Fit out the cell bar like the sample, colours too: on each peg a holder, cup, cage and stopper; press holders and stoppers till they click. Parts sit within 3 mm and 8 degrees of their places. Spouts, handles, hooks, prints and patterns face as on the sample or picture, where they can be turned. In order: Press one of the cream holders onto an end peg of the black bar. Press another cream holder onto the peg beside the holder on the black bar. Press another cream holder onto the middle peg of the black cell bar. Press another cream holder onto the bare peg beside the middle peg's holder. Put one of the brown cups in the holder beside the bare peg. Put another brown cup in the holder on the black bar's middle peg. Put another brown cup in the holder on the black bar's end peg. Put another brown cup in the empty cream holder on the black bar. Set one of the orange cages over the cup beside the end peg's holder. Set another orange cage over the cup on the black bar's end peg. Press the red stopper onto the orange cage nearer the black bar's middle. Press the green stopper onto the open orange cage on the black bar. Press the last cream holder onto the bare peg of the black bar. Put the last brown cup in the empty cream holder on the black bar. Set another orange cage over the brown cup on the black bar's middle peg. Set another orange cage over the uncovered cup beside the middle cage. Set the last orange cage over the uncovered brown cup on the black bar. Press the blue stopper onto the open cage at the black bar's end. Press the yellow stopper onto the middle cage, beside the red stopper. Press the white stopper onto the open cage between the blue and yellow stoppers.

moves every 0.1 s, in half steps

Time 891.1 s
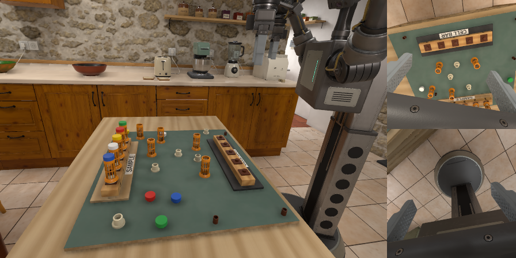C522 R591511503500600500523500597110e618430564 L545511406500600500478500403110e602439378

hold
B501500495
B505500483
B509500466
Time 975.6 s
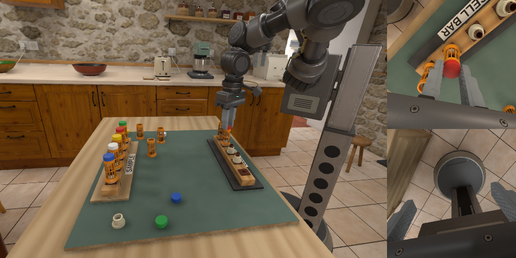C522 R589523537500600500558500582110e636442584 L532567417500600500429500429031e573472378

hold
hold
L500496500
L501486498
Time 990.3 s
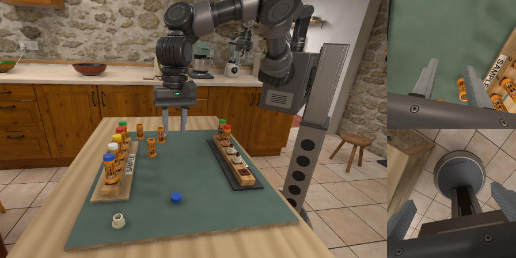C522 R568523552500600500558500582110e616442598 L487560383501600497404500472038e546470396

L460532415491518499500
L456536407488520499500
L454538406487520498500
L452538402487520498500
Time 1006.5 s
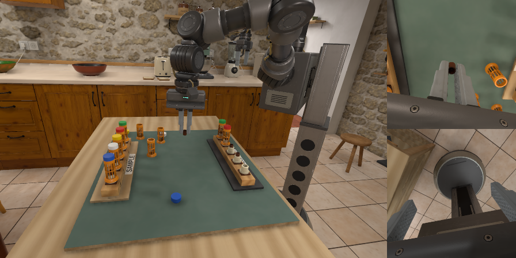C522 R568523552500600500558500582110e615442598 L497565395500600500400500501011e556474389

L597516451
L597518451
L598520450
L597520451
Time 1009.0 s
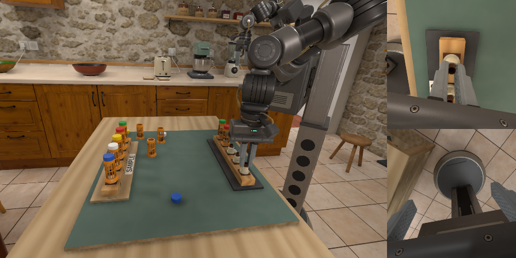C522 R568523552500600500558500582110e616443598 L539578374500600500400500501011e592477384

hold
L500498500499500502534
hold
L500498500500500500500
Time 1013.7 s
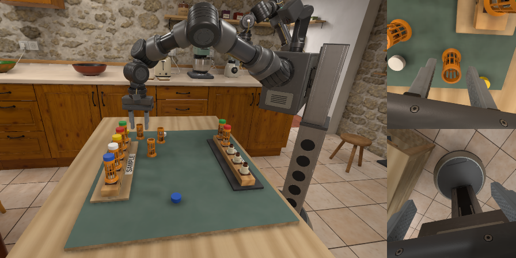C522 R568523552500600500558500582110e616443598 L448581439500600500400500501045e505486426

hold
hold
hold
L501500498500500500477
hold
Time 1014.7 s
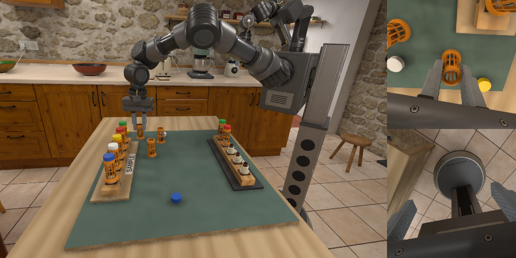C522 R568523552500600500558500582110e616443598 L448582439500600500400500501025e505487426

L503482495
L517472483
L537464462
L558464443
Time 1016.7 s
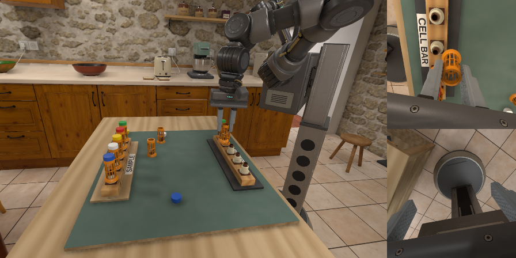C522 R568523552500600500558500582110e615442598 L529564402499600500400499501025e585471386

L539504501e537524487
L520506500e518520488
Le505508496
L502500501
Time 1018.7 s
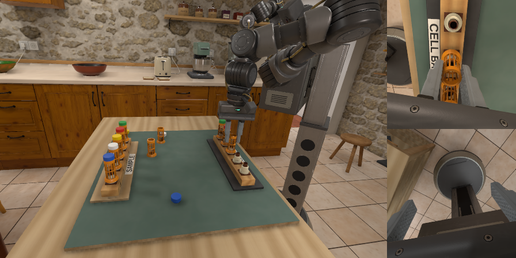C522 R568523552500600500558500582110e616442598 L534573402500600500400500501025e587480382

hold
L500498500500500500520
hold
hold
hold
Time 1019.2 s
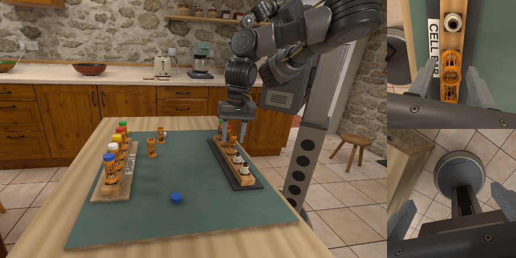C522 R568523552500600500558500582110e616442598 L534573402500600500400500501045e587480382

L500492500
L500478500
L495466504
L484460508
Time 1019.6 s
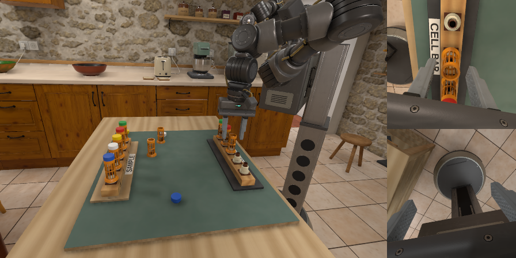C522 R568523552500600500558500582110e616442598 L534569402500600500400500501045e588478383

L460466521
L429478533
L408492542
L400502547
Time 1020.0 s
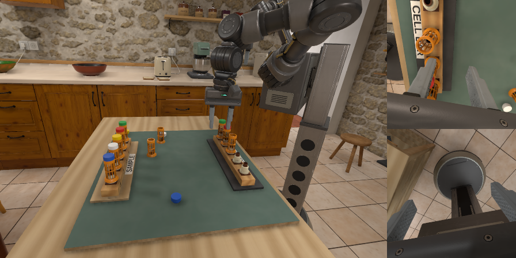C522 R568523552500600500558500582110e616442598 L521564408500600500400500501045e574474385

L401506549e389504521
L401510549e388498533
L401514549e392508533
L399516548e395522533
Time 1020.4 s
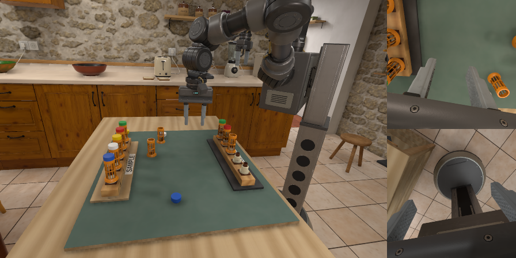C522 R568523552500600500558500582110e615442598 L499566418501600500400501501045e550475391

L397520547e400528537
L401522545
L411522542
L423520536
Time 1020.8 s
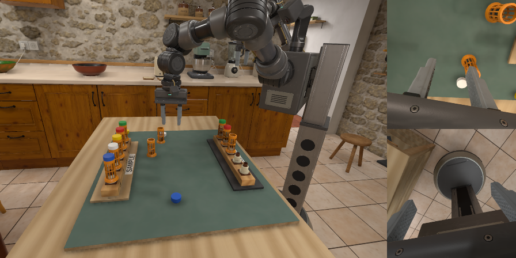C522 R568523552500600500558500582110e616442598 L479570428501600500400501501045e530481400

L443518528
L466514517
L481508509
hold
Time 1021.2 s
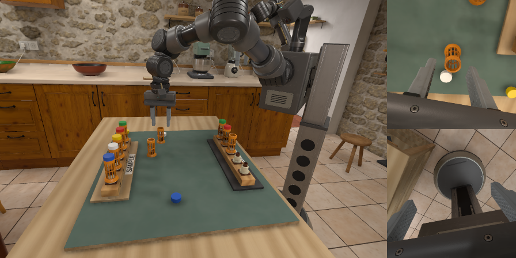C522 R568523552500600500558500582110e616442598 L470574432501600500400501501045e522483406

L498500499
hold
L500500500
L500506500
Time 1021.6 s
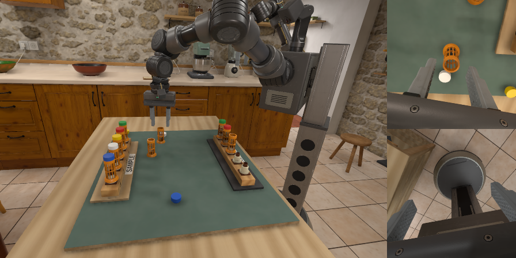C522 R568523552500600500558500582110e616442598 L470574432500600500400500501045e522483406

L502518501
L502528501
L500534500
L501528498
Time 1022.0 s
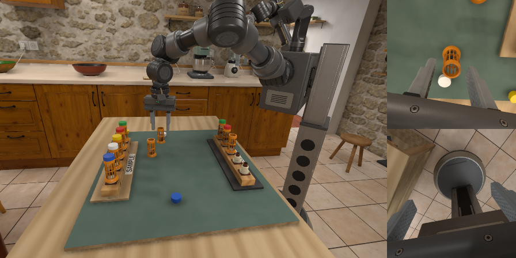C522 R568523552500600500558500582110e615442598 L470579432500600500400500501045e520486405

L501520498
L500510500
hold
hold
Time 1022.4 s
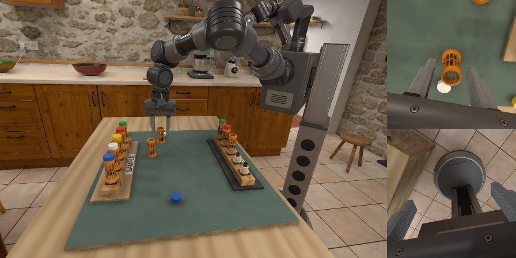C522 R568523552500600500558500582110e615442598 L470582432500600500400500501045e520487405

hold
L500500500500500500477
hold
hold
hold
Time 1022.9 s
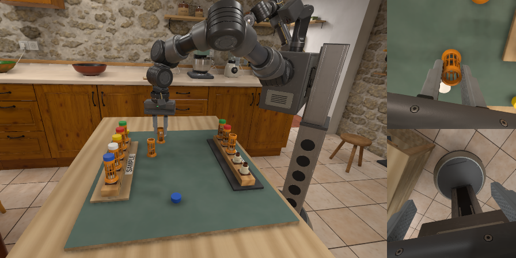C522 R568523552500600500558500582110e615442598 L470582432500600500400500501026e520488405

L503492500
L507480497500500500495
L523466485
L549458469
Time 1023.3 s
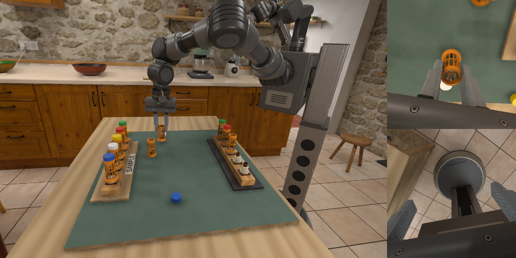C522 R568523552500600500558500582110e615442598 L472578431500600500400500501025e523486403

L573458454e575476450
L586462441e588468453
L593468436
L593474439
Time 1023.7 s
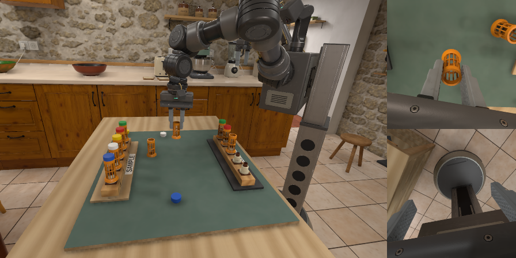C522 R568523552500600500558500582110e616443598 L488570419499600500400499501025e541480393

L595478440
L594480437
L594482437
L595482436
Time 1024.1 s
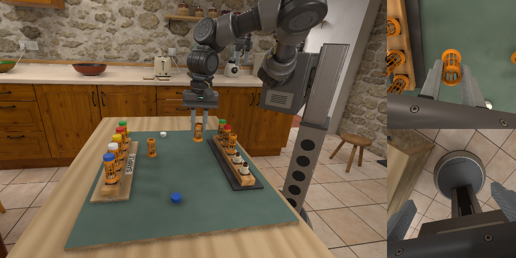C522 R568523552500600500558500582110e616443598 L508566406500600500400500501025e563474387

L594484437
L593488439
L587492444e596500497
L575496450e583518491
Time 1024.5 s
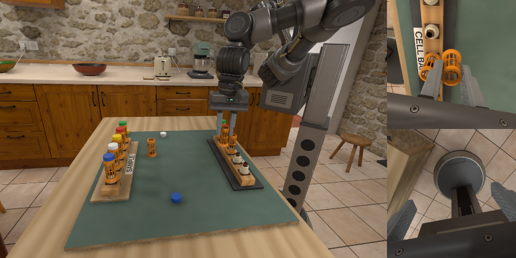C522 R568523552500600500558500582110e616443598 L528564394500600500400500501025e586472386

L557500462e562520493
L536504474e537512497
L518504488
hold
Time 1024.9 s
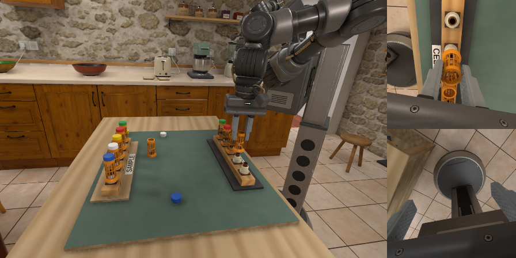C522 R568523552500600500558500582110e616442598 L536564388500600500400500501025e595475385

L500500500
hold
hold
L500512500
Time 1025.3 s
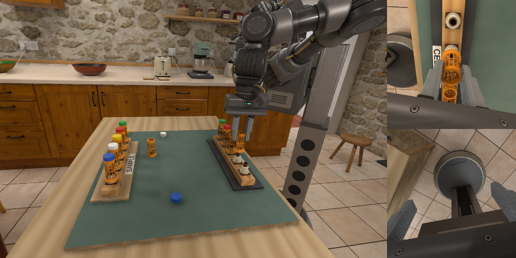C522 R568523552500600500558500582110e616442598 L537564388500600500400500501025e595475385

L500524500
L500530500
L500528500
L500524500
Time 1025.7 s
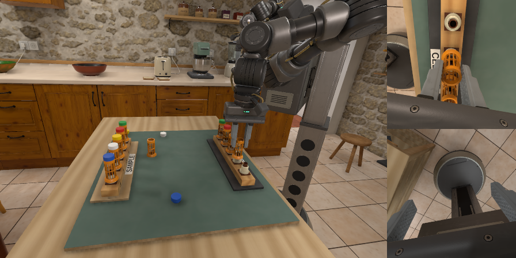C522 R568523552500600500558500582110e616442598 L537570388500600500400500501025e594478383

L502522501
L502518501
L500514500
L500510500
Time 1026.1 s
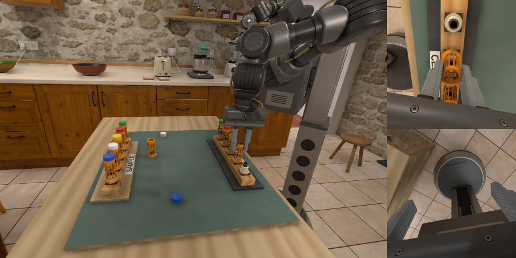C522 R568523552500600500558500582110e616442598 L537573388500600500400500501025e593480382

hold
L500504500
L500500500
hold
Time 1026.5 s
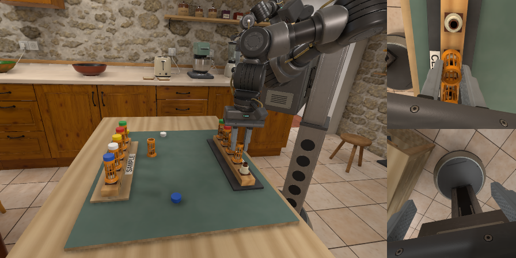C522 R568523552500600500558500582110e616443598 L537573388500600500400500501025e593480382

L500498500
hold
hold
L500500500500500500519
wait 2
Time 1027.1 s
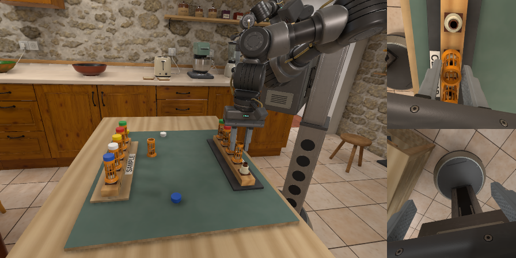C522 R568523552500600500558500582110e616442598 L537573388500600500400500501029e593480382

hold
L500498500
L500486500
L497470500
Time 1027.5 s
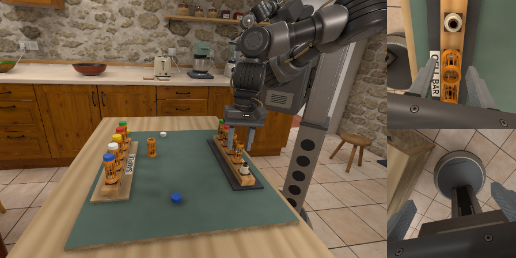C522 R568523552500600500558500582110e616442598 L537573388500600500400500501044e594479383

L488460503
L470460511
L438472517
L408484522
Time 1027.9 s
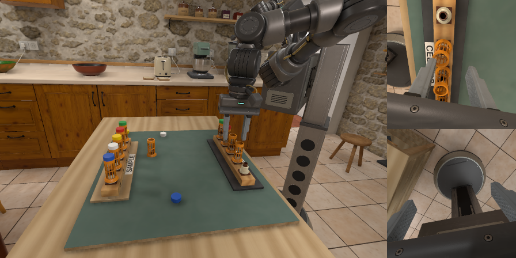C522 R569523552500600500558500582110e616442598 L530564390500600500400500501044e588475385

L393498526
L386504529
L389508528
L390512530e391512518
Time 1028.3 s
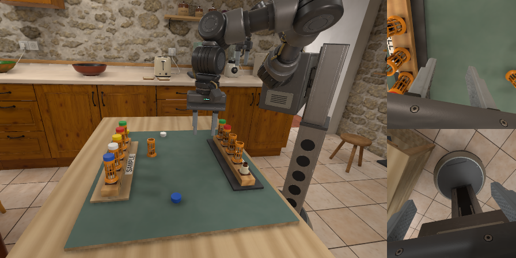C522 R568523552500600500558500582110e616442598 L507564395501600500400501501044e565476386

L392516531e393508529
L391518528e395516533
L391520528e399528534
L393520526e404532537
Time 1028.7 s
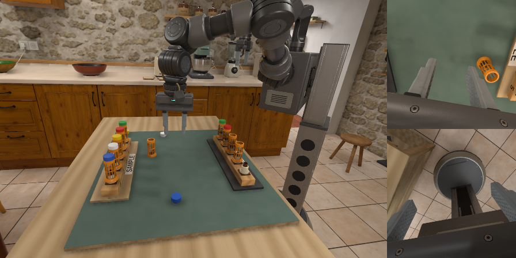C522 R568523552500600500558500582110e616442598 L483568401501600500400501501044e542480393

L408520522
L424520520
L449518513
L471514506
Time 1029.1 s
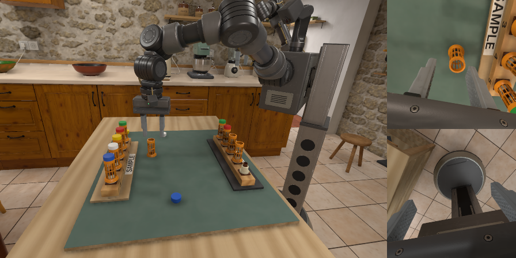C522 R568523552500600500558500582110e616442598 L467573405501600500400501501044e526485400

L488506503
hold
hold
hold
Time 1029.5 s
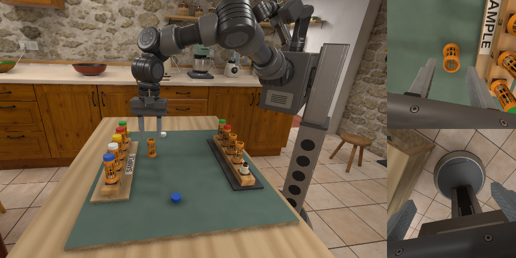C522 R568523552500600500558500582110e616442598 L466574405500600500400500501044e525486401

hold
hold
L500512500
L500524500
L502534501
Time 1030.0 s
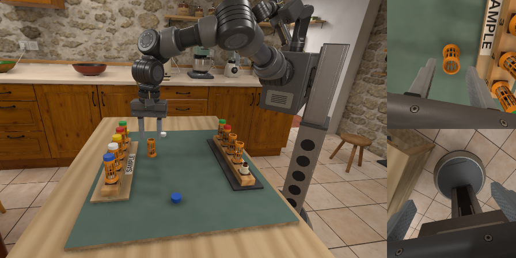C522 R568523552500600500558500582110e616442598 L465575406500600500400500501044e525487400

L500532500
L500526500
L500514500
L502506501
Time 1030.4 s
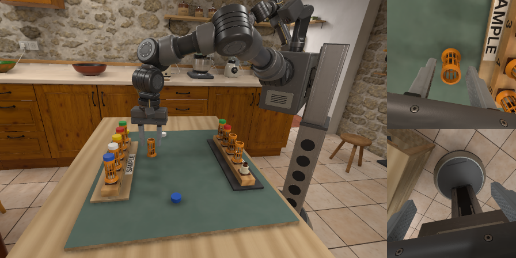C522 R568523552500600500558500582110e616442598 L465582406500600500400500501044e524491399

hold
hold
hold
L500500500500500500478
hold
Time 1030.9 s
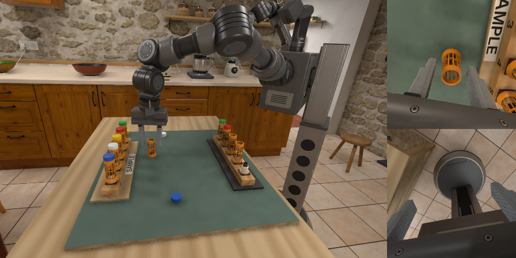C522 R568523552500600500558500582110e616442598 L465582406500600500400500501040e524491399

hold
hold
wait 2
L503492500500500500495
L507480497
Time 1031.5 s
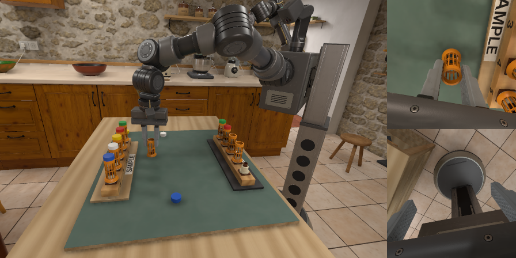C522 R568523552500600500558500582110e616442598 L466582405500600500400500501026e524491399

L525466489
L554456477
L581456467
L595462460
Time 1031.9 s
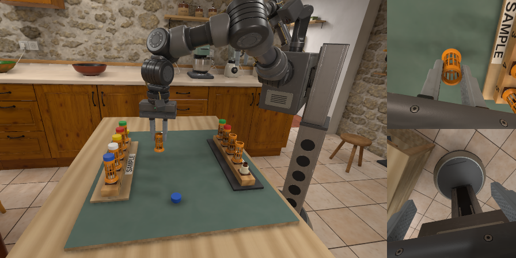C522 R568523552500600500558500582110e615442598 L476574401500600500400500501025e535485394

L600470456
L601474455
L604478454
L604480454
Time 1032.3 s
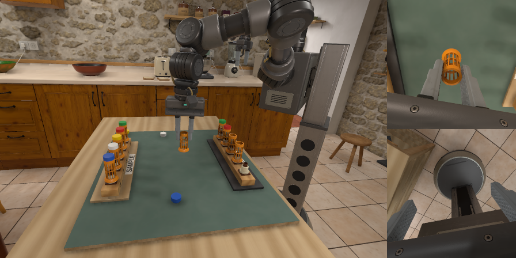C522 R568523552500600500558500582110e615442598 L494569393500600500400500501025e556477388

L604480454
L603482456
L603486456
L603488456
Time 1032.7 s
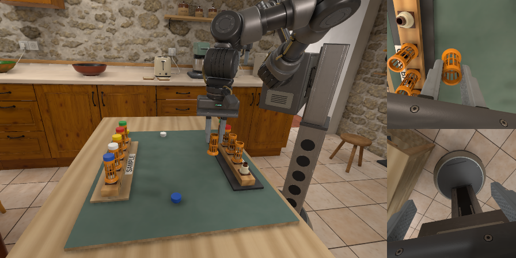C522 R568523552500600500558500582110e615442598 L519565382500600500400500501025e578472386

L595490460
L583494463
L560500472e558518495
L538504481e544538483
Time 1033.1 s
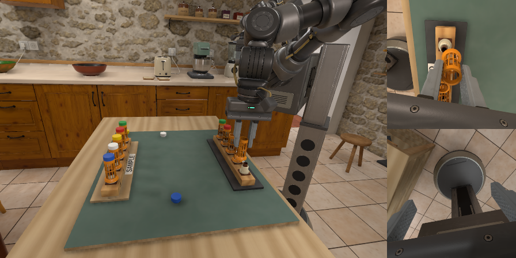C522 R568523552500600500558500582110e616443598 L537564375500600500400500501025e594472387

L520506490e526534481
L508502496e509514491
hold
hold
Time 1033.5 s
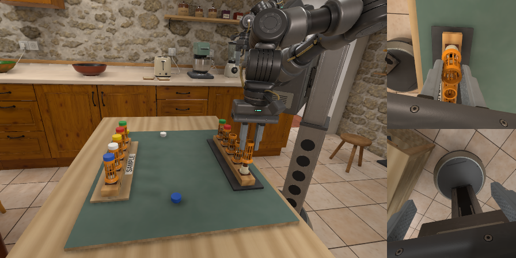C522 R568523552500600500558500582110e615442598 L539564373500600500400500501025e597477384

hold
hold
L500512500
L500526500
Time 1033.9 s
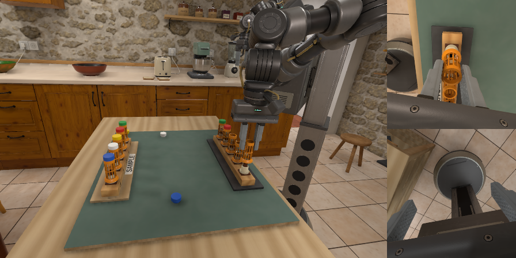C522 R568523552500600500558500582110e615442598 L539565373500600500400500501025e597477384

L499530502
L500528500
L500524500
L502522501
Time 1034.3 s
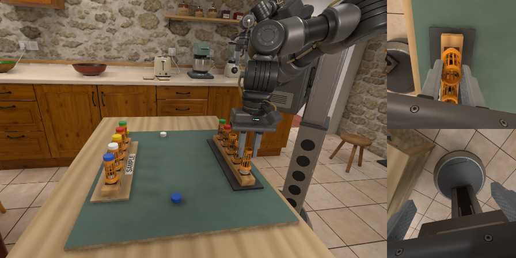C522 R568523552500600500558500582110e615442598 L539571374500600500400500501025e596481382

L500522500
L500522500
hold
hold
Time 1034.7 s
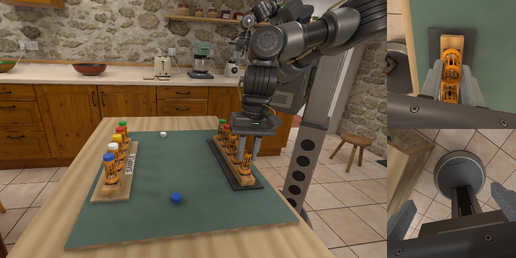C522 R568523552500600500558500582110e615442598 L539573374500600500400500501026e596482381

L500504500
L500500500
L500498500
hold
hold
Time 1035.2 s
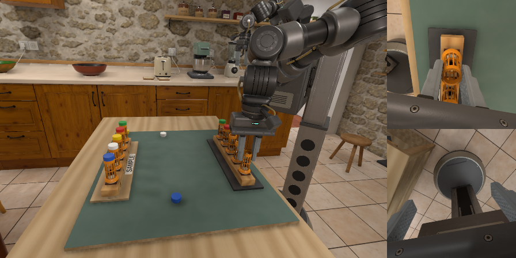C522 R568523552500600500558500582110e615442598 L539573374500600500400500501025e596482382

L500498500500500500519
hold
hold
hold
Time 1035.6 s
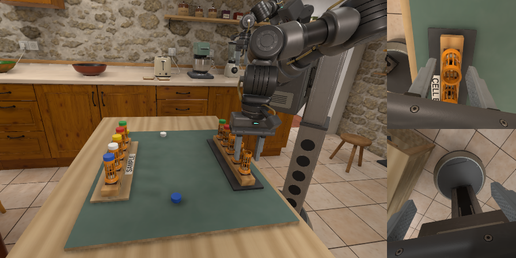C522 R568523552500600500558500582110e615442598 L539573374500600500400500501044e596482382

hold
hold
L500492500
L500480500
L497464498
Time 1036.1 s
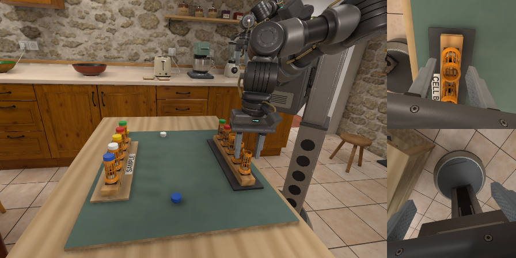C522 R568523552500600500558500582110e615442598 L539570374500600500400500501044e596481382

L487452493
L466460483503500500500
L438482470504500501500
L415510461504500501500
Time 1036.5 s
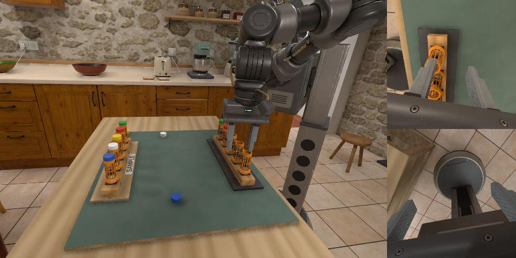C522 R569523552500600500558500582110e615442598 L532564370500600502400500501044e590477384

L407530455506500499500
L407540455506500499500
L410544457504500501500
L414548458504500501500
